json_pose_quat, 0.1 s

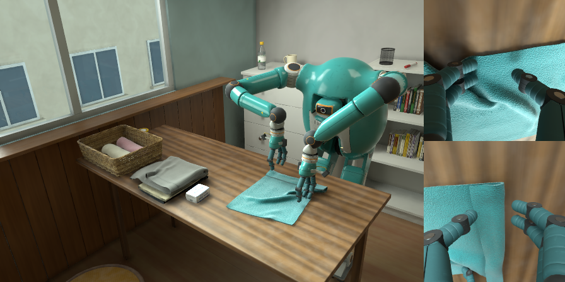R 419 -108 819, 1 -1 -100, -100 0 -1, 46, tips 0 -32 146, 12 31 147, -12 31 147. L 540 92 786, 23 0 -97, 97 0 23, 46, tips 0 32 146, 12 -30 147, -12 -31 147. Base. Camera 1623 623 1557, -67 -62 -40, -66 75 -6
{"right": {"position": [0.419, -0.108, 0.819], "rotation": [0.001, -0.706, 0.709, -0.006], "gripper": 0.046, "thumb": [0.000, -0.032, 0.146], "index": [0.012, 0.031, 0.147], "middle": [-0.012, 0.031, 0.147]}, "left": {"position": [0.540, 0.092, 0.786], "rotation": [0.083, 0.703, 0.702, 0.082], "gripper": 0.046, "thumb": [0.000, 0.032, 0.146], "index": [0.012, -0.030, 0.147], "middle": [-0.012, -0.031, 0.147]}, "base": [0.000, 0.000, 0.000]}

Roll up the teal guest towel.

{"left": {"position": [0.539, 0.103, 0.784], "rotation": [0.082, 0.703, 0.702, 0.083], "gripper": 0.047, "thumb": [0.000, 0.033, 0.146], "index": [0.012, -0.032, 0.147], "middle": [-0.012, -0.032, 0.147]}}
